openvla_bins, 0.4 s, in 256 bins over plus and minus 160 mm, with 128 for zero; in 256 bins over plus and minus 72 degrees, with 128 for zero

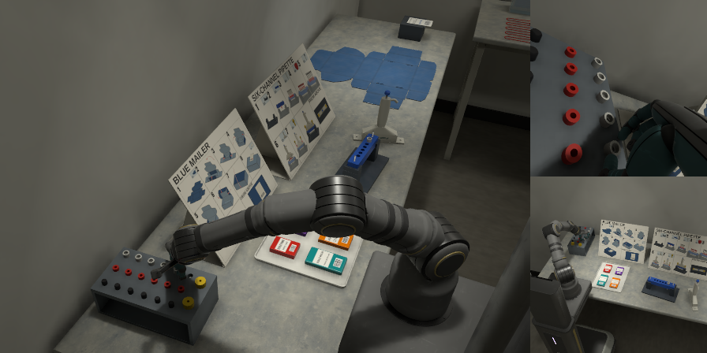R -203 218 1151, -2 77 64, -43 -58 69, 12, tips 15 22 91, 14 57 92, 5 37 62. Base. Camera 991, 2 -78 -63

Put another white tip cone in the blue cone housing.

128 129 129 128 128 128 11 128 132 128 129 122 128 128 128 128 128 128 128
